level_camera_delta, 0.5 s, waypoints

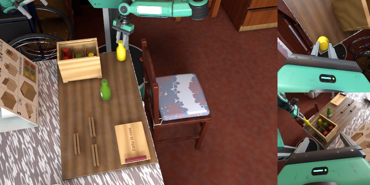R -487 904 1209, 67 64 -36, -48 2 -87, 110. L -78 1135 1234, -15 96 -25, -87 -1 50, 30. Base. Camera 1281, 2 79 61, 100 -2 0

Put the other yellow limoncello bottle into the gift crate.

R500500500500500500500 L433331444502451500471 B500500500
